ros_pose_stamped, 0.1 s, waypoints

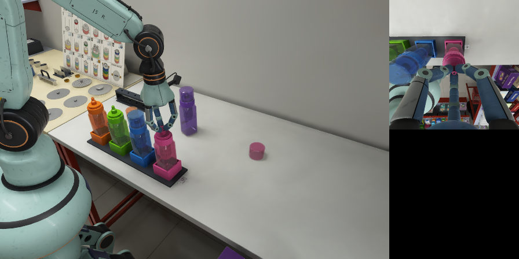R 283 -208 195, 0 -1 -100, -35 -94 1, 6, tips 0 -11 146, 10 5 146, -10 6 146. Base. Camera -105 -773 671, 55 59 -59, 71 -70 -5
pose: {position: {x: 0.2826, y: -0.2083, z: 0.1950}, orientation: {x: 0.984, y: -0.178, z: 0.001, w: 0.007}}
gripper: {position: 0.0063}
thumb: {thumb_x: 0.0000, thumb_y: -0.0108, thumb_z: 0.1457}
index: {index_x: 0.0096, index_y: 0.0055, index_z: 0.1465}
middle: {middle_x: -0.0101, middle_y: 0.0057, middle_z: 0.1461}
base: {forward: 0.0000, left: 0.0000, turn_left: 0.000}

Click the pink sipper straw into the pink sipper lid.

pose: {position: {x: 0.2947, y: -0.1991, z: 0.2392}, orientation: {x: 0.984, y: -0.178, z: 0.004, w: 0.003}}
gripper: {position: 0.0229}
thumb: {thumb_x: 0.0000, thumb_y: -0.0214, thumb_z: 0.1465}
index: {index_x: 0.0200, index_y: 0.0108, index_z: 0.1467}
middle: {middle_x: -0.0197, middle_y: 0.0111, middle_z: 0.1465}
base: {forward: 0.0001, left: 0.0001, turn_left: 0.000}
